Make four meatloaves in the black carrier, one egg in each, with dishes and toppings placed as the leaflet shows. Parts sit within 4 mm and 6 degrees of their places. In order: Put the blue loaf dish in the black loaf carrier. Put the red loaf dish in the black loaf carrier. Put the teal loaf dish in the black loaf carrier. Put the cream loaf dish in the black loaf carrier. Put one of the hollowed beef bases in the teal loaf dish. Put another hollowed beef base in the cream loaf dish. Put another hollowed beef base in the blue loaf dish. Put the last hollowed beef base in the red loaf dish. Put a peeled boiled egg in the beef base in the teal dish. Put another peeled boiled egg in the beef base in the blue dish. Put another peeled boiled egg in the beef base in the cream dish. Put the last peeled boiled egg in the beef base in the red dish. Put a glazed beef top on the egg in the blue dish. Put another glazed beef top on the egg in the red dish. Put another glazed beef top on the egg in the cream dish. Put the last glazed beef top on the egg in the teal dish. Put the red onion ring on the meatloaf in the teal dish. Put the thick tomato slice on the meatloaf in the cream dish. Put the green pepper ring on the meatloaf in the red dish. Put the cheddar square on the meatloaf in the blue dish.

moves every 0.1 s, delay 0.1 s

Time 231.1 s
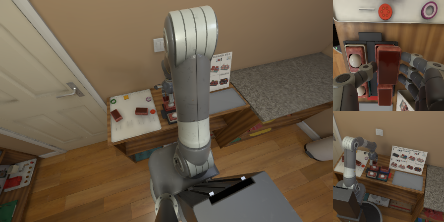C557 R507669388500600500474500597049t500463676i530535678m500535678r470535678e513532317

R505509499
R501504500500500499500
hold
R500499499
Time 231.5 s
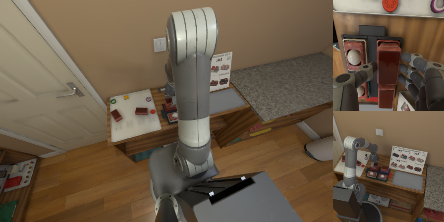C557 R510673387500600500472500596049t500463676i530535678m500535678r470535678e513533319

hold
R500501500
R500505500
R500509500
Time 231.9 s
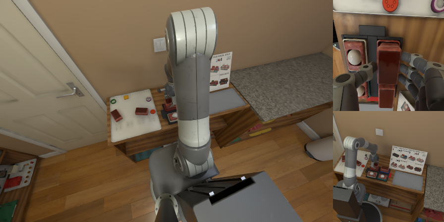C557 R510673387500600500472500596049t500463676i530535678m500535678r470535678e513533319

R500511500e495504507
R500510500e495504506
R500506500
R500503500
